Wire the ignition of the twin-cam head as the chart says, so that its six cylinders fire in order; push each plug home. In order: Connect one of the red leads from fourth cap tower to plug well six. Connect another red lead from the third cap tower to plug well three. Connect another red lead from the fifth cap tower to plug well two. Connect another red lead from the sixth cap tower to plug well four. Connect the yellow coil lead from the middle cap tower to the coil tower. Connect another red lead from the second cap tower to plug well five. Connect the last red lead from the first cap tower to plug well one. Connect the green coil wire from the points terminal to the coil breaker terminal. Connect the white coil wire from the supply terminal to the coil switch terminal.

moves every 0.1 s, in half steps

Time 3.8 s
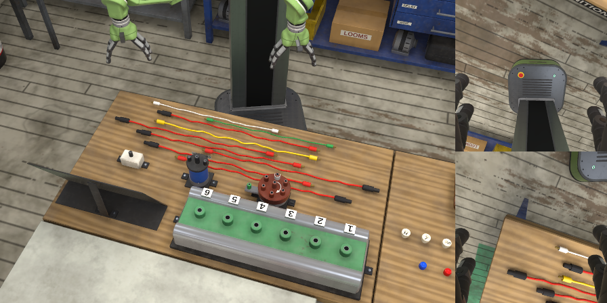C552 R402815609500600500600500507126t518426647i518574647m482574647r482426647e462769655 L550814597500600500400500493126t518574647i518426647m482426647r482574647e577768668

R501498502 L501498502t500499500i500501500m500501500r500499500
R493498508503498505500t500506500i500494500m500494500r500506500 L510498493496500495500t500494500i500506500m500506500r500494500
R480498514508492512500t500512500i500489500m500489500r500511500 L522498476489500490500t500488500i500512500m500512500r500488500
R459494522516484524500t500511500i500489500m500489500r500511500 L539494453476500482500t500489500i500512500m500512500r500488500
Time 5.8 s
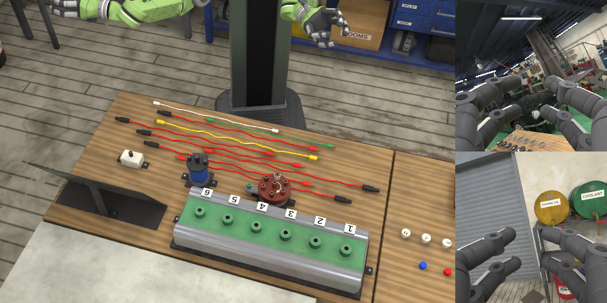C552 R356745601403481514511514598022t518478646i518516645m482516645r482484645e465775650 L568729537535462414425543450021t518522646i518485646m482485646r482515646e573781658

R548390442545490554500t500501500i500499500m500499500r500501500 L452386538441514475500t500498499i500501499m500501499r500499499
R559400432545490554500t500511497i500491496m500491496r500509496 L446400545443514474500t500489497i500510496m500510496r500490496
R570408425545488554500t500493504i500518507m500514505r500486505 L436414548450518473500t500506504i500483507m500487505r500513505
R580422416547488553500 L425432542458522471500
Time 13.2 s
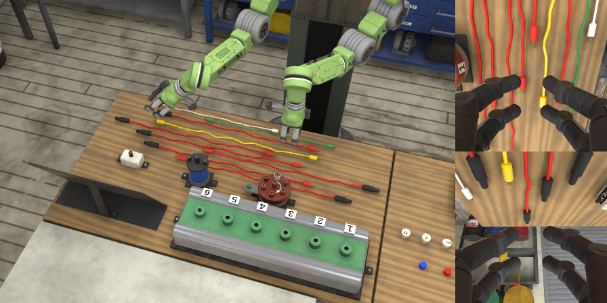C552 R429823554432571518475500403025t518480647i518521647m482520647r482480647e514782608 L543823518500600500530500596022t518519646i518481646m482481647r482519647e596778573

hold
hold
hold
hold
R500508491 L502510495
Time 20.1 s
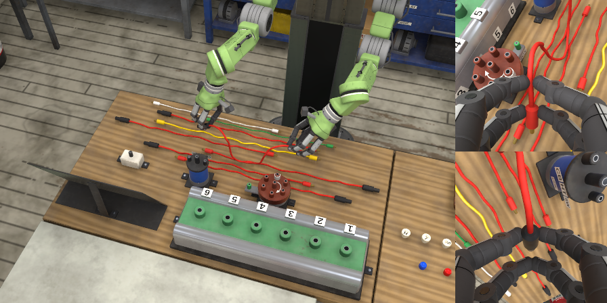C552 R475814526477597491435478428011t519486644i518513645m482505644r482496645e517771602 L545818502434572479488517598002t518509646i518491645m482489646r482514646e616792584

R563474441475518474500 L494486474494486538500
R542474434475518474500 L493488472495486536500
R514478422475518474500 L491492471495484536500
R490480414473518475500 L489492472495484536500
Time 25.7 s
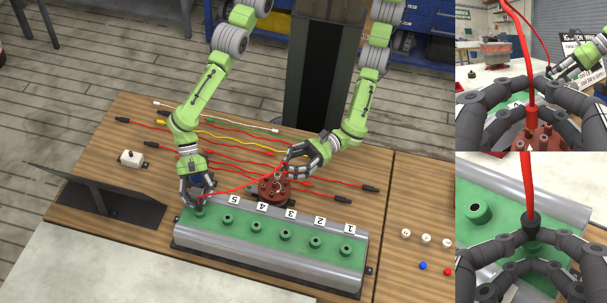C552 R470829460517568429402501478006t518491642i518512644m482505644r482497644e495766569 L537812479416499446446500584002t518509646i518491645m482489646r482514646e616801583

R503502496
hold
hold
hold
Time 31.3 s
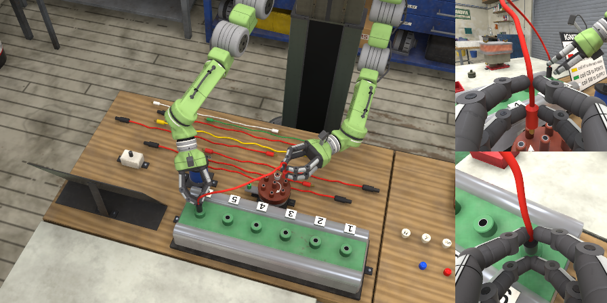C552 R470821458517569429402501478001t518492646i518509646m482504646r482495647e495764569 L537812478416500446446500584002t519509646i518491645m482489646r482514646e616801583

Rt500533479i500455467m500459467r500541466
Rt500534478i500454466m500458466r500542465
R502514504i500453464m500457464r500543464
Rt500535477i500453463m500457463r500544463
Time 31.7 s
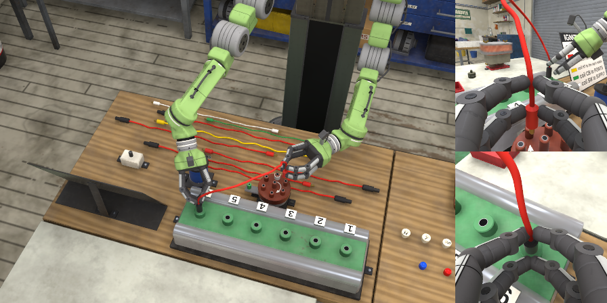C552 R470821458517569429403501478001t518492646i518509646m482504646r482495647e495764569 L537812478416500446446500584002t519509646i518491645m482489646r482514646e616801584

Rt500536476i500452462m500456462r500544462
R502512504t500531480i500457469m500461469r500539468 L496502497499500498500
R502508504t500513492i500477487m500482487r500519487 L491502495
R502504504t500494499i500503498m500508498r500493498 L481506489499500498500
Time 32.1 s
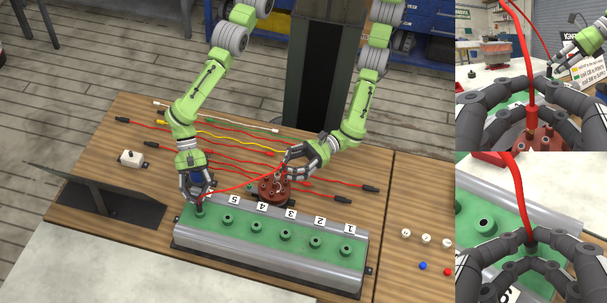C552 R470821458517569430403501478002t518490646i518509646m482505646r482495646e495763569 L535812477416500446446501584002t519509646i518491645m482489646r482514646e616801583

R502502504t500488500i500511500m500516500r500485500 L474510483
Rt501488501i500514501m500515502 L472510482499500498500
R502496504 L472510482
Rt500497500i500505501 L476506487499500498500
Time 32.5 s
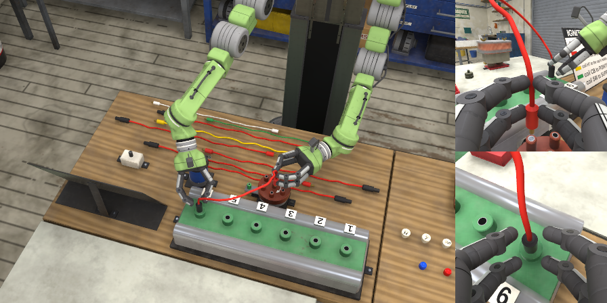C552 R469821458517570431403502478026t519479647i518521646m482519647r482481646e496764569 L529815473416501446446502584002t519509646i518491645m482489646r482514646e613800577

Rt500501500i500501500 L482506491
R502492508t500501500i500499500 L488504494
R498486514
R490476527
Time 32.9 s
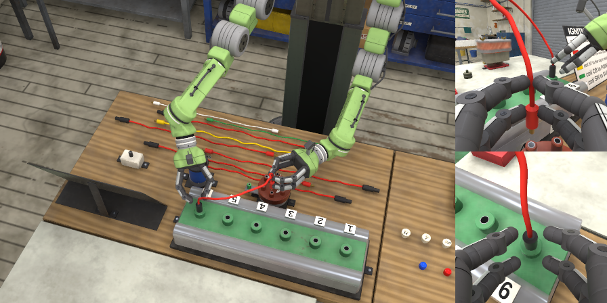C552 R469819460517570431403502478025t519479647i518521646m482520647r482480646e496764571 L527816471416501446446502584002t519509646i518491645m482489646r482514646e611799574

R485464538
R479456550e498514534
R476450558
R476454558
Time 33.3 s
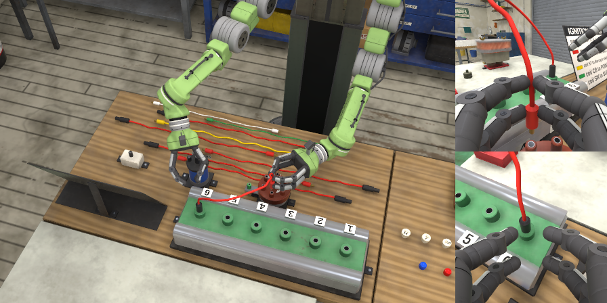C552 R464810471517570430402501478025t519479647i518521646m482520647r482480646e496767579 L527816472416501446446502584002t519509646i518491645m482489646r482514646e611799575

R479462550
R486476535
R491488522
R497496512
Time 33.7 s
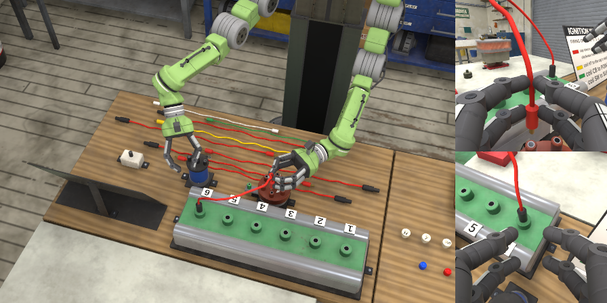C552 R461806477517570430402501478025t519479647i518521646m482520647r482480646e496767584 L527816472416501446446502584002t519509646i518491645m482489646r482514646e611799574

hold
hold
hold
L504504503
L505510502498500501500
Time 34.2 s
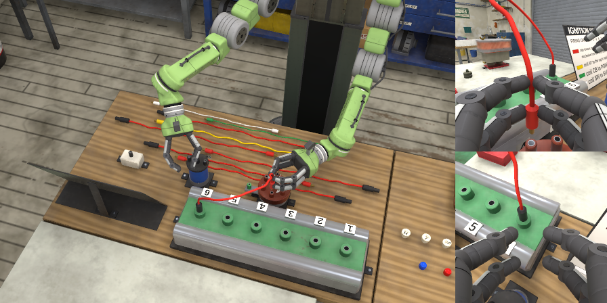C552 R461806478517570430403502478025t519479647i518521646m482520647r482480646e495767584 L527817472416501446446502584002t519509646i518491645m482489646r482514646e611799574

L504514503
L501512502
L501512502
L503510501
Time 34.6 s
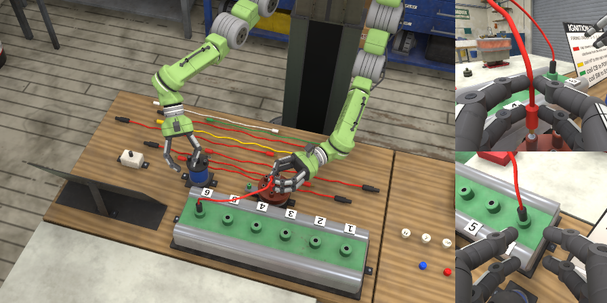C552 R461806478517570430403502478025t519479647i518521646m482520647r482480646e495767584 L527820472416500446446503584002t519509646i518491645m482489646r482514646e611800574

L503510501
L503508501
L501508502
L501508502
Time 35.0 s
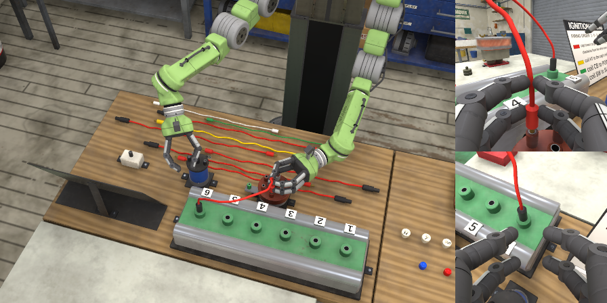C552 R461806478517570430403502478025t519479647i518521646m482520647r482480646e495767584 L527821471416500446446503584002t519509646i518491645m482489646r482514646e610800573

hold
hold
hold
L504514503t500468478i500543466m500545465r500454466
L504524505t500460467i500551449m500553448r500446449
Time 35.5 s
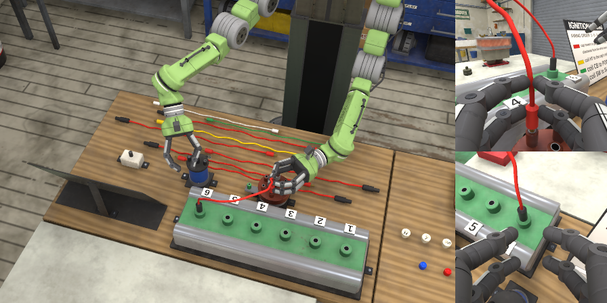C552 R461806478517570430403502478025t519479647i518521646m482520647r482480646e495767584 L527822472416500446446503584002t518509645i518491645m482489646r482514646e610800573

L505528506t500459466i500552447m500553446r500445447
L506534508
L506538508
L507544510
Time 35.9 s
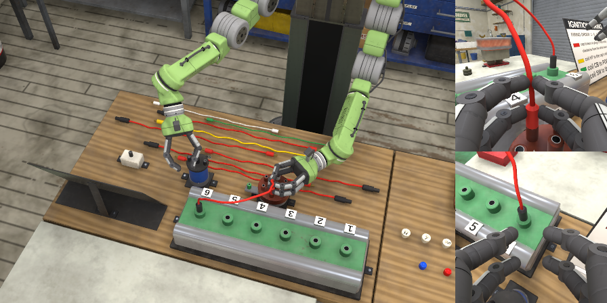C552 R461805478517570430403502478025t519479647i518521646m482520647r482480646e495767584 L527824472416498446446503584001t518508645i518491645m482490645r482514646e610800571

L510544511
R501500497
L506536508
L505528506
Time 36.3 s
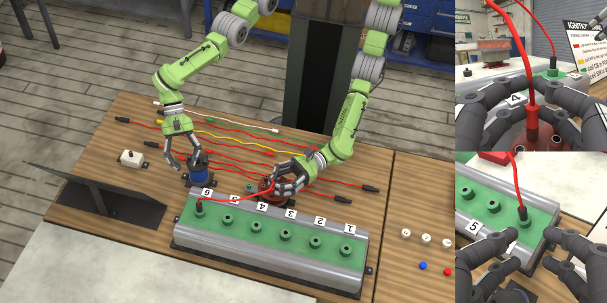C552 R461805478517570430403502478025t519479647i518521646m482520647r482480646e495767584 L527824472416497446446504584001t518508645i518491645m482490645r482514646e609800571

L505520506
L504514505
L504512505
hold
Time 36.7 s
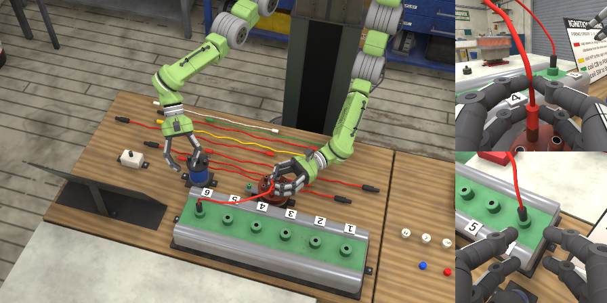C552 R461806478517570430403502478025t519479647i518521646m482520647r482480646e495767584 L527824471416499446446503584001t518508645i518491645m482490645r482514646e610800572

hold
R494498507 L504510505t500460467i500551448m500552448r500445448
R485496511501500502500 L504506505t500469478i500543465m500544465r500453465
R472494520505496506500 L504502505t500491494i500517490m500518490r500479490
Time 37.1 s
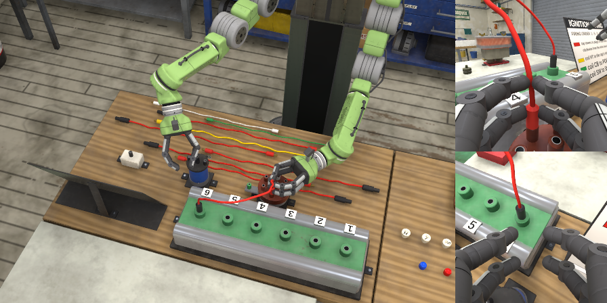C552 R459806479517570430403502478025t519479647i518521646m482520647r482480646e495767584 L527824471416500446446503584001t518508645i518491645m482490645r482514646e610800572

R462494527511492510500 L504500505t500509501i500493501m500494501r500502500
R456492534516488515500 Lt500511502i500489502m500490502r500505501
R455492535520486519500 Lt500512502i500487502m500490501r500506500
R459496539526484523500 L504498503t500506502i500492502r500505501
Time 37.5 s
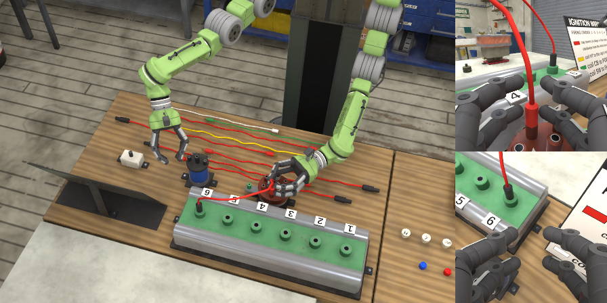C552 R449805485514579440405494470025t519479647i518521646m482520647r482480646e490762583 L527824472416501446446502584020t519518647i518483646m482482647r482518646e610800573

R463500544527484525500 L504496503t500501500i500498500m500498500r500502500
R472504549527484525500 L511494508m500501500
R481510553526484523500 L520492515r500499500
R486514555525482524500 L536490525t500499500i500501500
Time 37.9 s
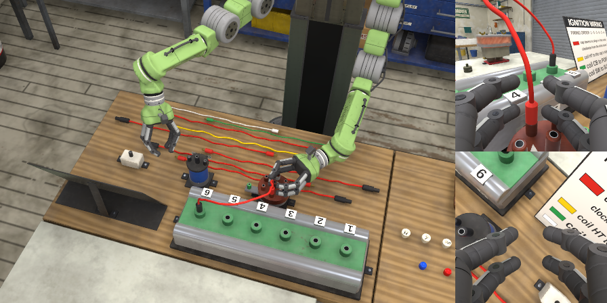C552 R442806496506590458411485456025t519479647i518521646m482520647r482480646e488759582 L529824473416501446446502584023t519520647i518480646m482480647r482520647e612801575

R487516557525482526500 L549486532
R490518558527484525500 L553482537501502497500
R490518558527484525500 L547474538500504491500
R489518556526482523500 L531468534501506484500
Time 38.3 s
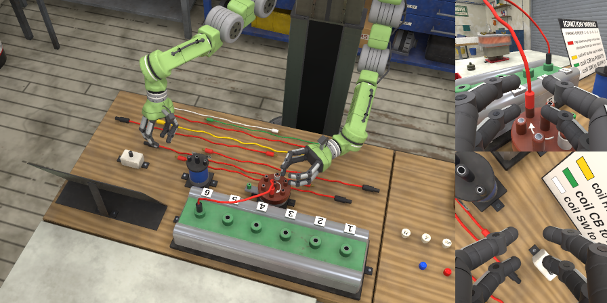C552 R438811509493597475421479442025t519479647i518521646m482520647r482480646e491761584 L539820481415504447447504585022t519519647i518481647m482481647r482519647e617802585

R489520556526482523500 L517462532504510476500
R489520556527484525500 L507456530505512469500
R487520557527484525500 L502454528503514465500
R487518557526484523500 L498454529505514464500
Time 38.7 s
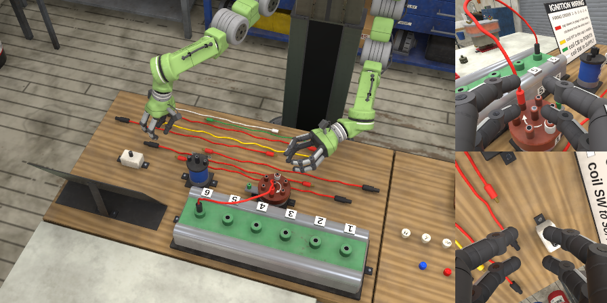C552 R435815520479597491432479430025t519479647i518521646m482520647r482480646e496766587 L541813486414521453455511588022t519519647i518481647m482481647r482519647e619799589

R489520556526482523500 L498456529505514464500e492482484
R490522558527482525500 L499458531505514464500e490484478
R490522558527484525500 L498460534505514464500
R488520559525484524500 L498468538505514464500
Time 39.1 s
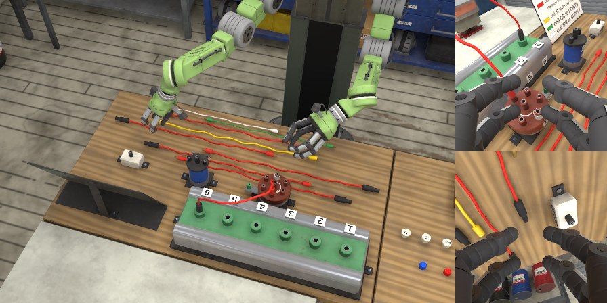C552 R431820534461592507447484417025t519479647i518521646m482520647r482480646e501773591 L541804494420548464469519593022t519519647i518481647m482481647r482519647e617795586

R488520559525484524500 L498476543504514463500
R488520559527482525500 L500484547506514462500
R489522556527482525500 L502492546507514463500
R490526553525484524500 L501504539505514464500
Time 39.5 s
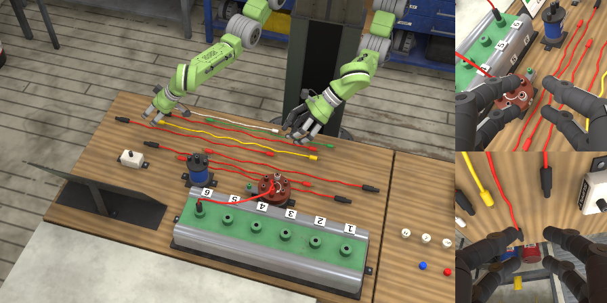C552 R428823545446582516459491409025t519479647i518521646m482520647r482480646e507781599 L541801502431567472482521596022t519519647i518481647m482481647r482519647e614790583

R492530548521486521500 L500518533505514464500
R493538537516490515500 L498530528507514463500
R496542524510494511500 L498538523507514463500
R499538512 L499544521504514463500
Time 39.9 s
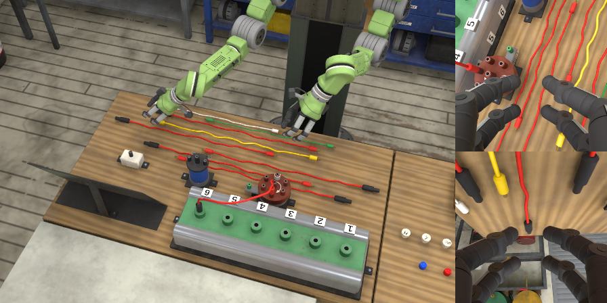C552 R426832554433571522469500405025t519479647i518521646m482520647r482480646e511787604 L541807510452586483500519598022t519519647i518481647m482481647r482519647e609786579

R500528504 L499544521504514463500
R501514502500500500500 L499544521505514464500
L499544521505514464500
L499546521505514464500
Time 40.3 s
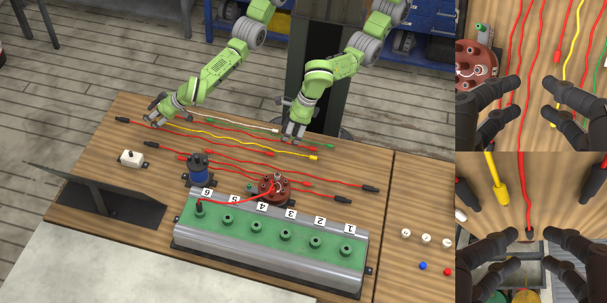C552 R425836555433571522469500405025t519479647i518521646m482520647r482480646e512788605 L541816513473596489513515598022t519519647i518481647m482481647r482519647e603783576

L499544521504512467500
L500546520502510472500
L501550517501508479500
L502552513501504488500
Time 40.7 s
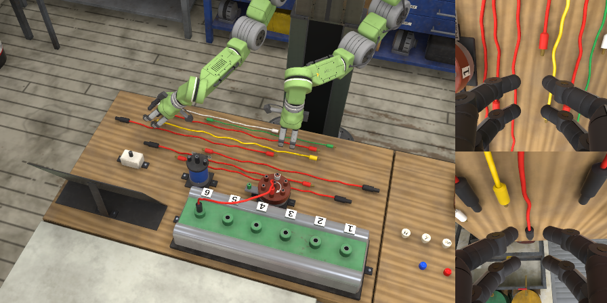C552 R425836555433571522469500405025t519479647i518521646m482520647r482480646e512788605 L541828518496600494525507597022t519519647i518481647m482481647r482519647e597782575

L502552508502502495500
L503540505
L502528504
L503514501
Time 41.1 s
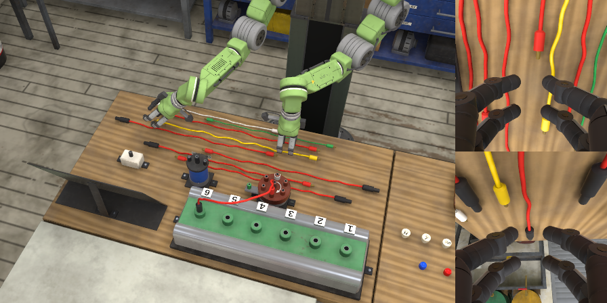C552 R425836555433571522469500405025t519479647i518521646m482520647r482480646e512788605 L541837519499600495526505597022t519519647i518481647m482481647r482519647e597785575

hold
hold
hold
B501504500
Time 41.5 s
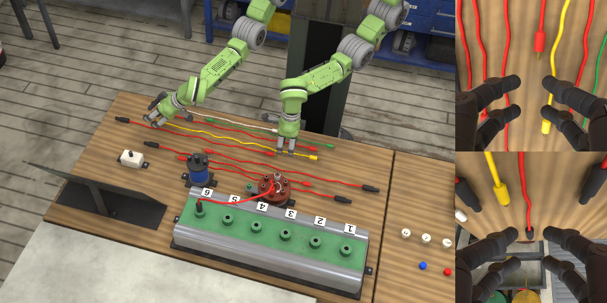C552 R425836555433571522469500405025t519479647i518521646m482520647r482480646e512788605 L541838519499600495526506597022t519519647i518481647m482481647r482519647e597785575

B504516500
B507531500
B509539500
B509536500
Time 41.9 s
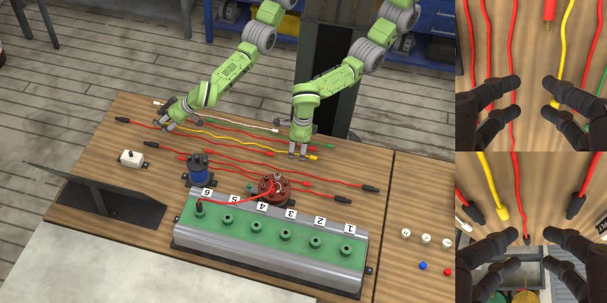C552 R437836548433571522469500405025t519479647i518521646m482520647r482480646e521788599 L552838512499600495526506597022t519519647i518481647m482481647r482519647e607785570

B506523500
hold
hold
hold
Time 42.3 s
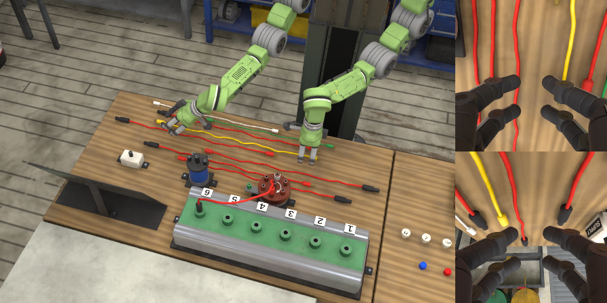C552 R440836546433571522469500405025t519479647i518521646m482520647r482480646e527788596 L556838510498600495526506597022t519519647i518481647m482481647r482519647e612785567

hold
hold
hold
hold
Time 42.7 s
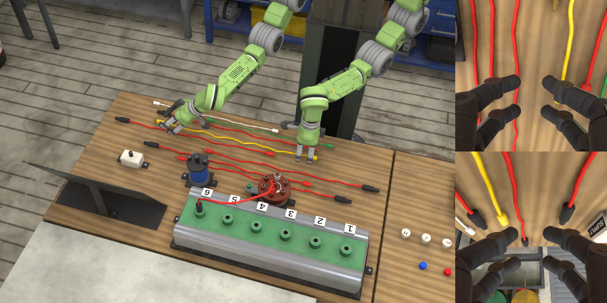C552 R440836546433571522469500405025t519479647i518521646m482520647r482480646e526788596 L556838510498600495526506597022t519519647i518481647m482481647r482519647e612785567

hold
hold
hold
R495494489 L497496493
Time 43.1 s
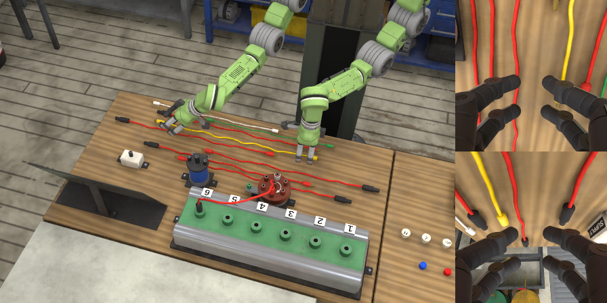C552 R440836546433571522469500405025t519479647i518521646m482520647r482480646e526788596 L555838510499600494526506596022t519519647i518481647m482481647r482519647e612785567

R493488470 L496492478
R488488452 L491492462
R484494443 L486492456
R483508450 L482498453
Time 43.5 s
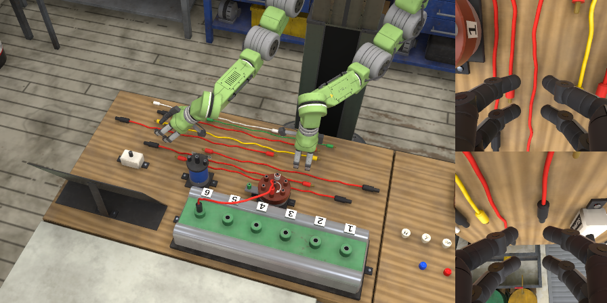C552 R437835535433571522469500405025t519479647i518521646m482520647r482480646e522785588 L553837502499600495526505597022t519519647i518481647m482481647r482519647e608783561

R488520466 L483506455
R495524485 L487512464
R501522497 L493514477
R504512503 L499516489498500501500
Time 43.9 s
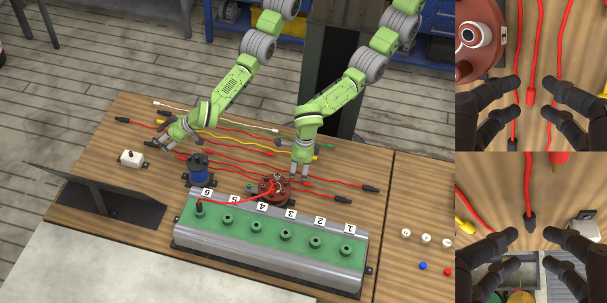C552 R435840532433571522469500405025t519479647i518521646m482520647r482480646e519783583 L550840494499600495526505597022t519519647i518481647m482481647r482519647e603780555

L504516498
L503510501
hold
hold
hold
